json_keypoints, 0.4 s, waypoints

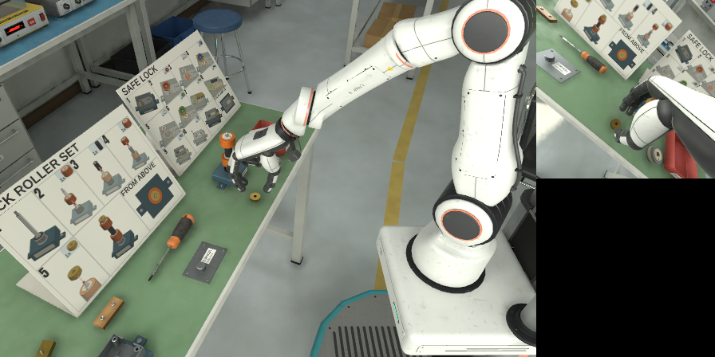R 496 -257 879, 0 0 -100, 97 -24 0, 45, tips 21 34 177, 34 100 178, 9 100 178, -14 57 94, -30 55 85. Camera 463 539 1654, 0 -73 -69, -100 0 0
{"arm": {"points": [496.0, -256.4, 998.8, 464.3, -249.0, 878.8, 527.4, -264.4, 878.8], "thumb": [21.1, 33.5, 176.6], "index": [33.8, 99.5, 178.2], "middle": [9.3, 99.9, 177.7], "ring": [-14.2, 56.9, 93.9], "little": [-30.4, 55.3, 84.8]}}

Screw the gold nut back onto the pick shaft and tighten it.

{"arm": {"points": [495.7, -256.9, 988.1, 463.7, -250.2, 868.1, 527.3, -263.9, 868.0], "thumb": [20.9, 33.4, 176.5], "index": [33.8, 99.0, 178.1], "middle": [9.2, 99.2, 178.2], "ring": [-14.2, 57.2, 94.3], "little": [-29.3, 55.4, 84.5]}}
